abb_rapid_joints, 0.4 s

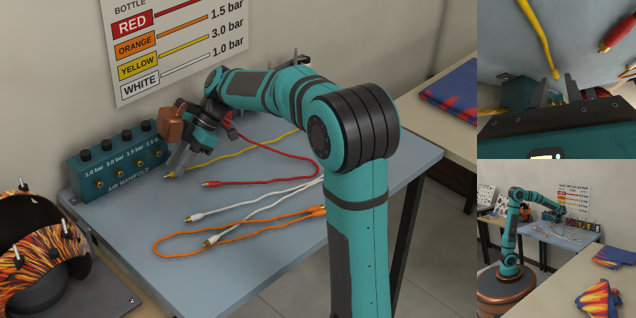R joints 17 9 109 42 72 -113, 702 -44 28, 12 63 -77, -98 19 0, 32. Camera -301 602 992, 60 -50 -62, -65 -76 -1
MoveAbsJ [16.6,8.6,109.4,41.7,72.2,-112.9], vmax, fine, tool0;
g_MoveTo 31.8;

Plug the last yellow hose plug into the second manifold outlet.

MoveAbsJ [16.5,9.0,110.3,42.4,71.0,-113.6], vmax, fine, tool0;
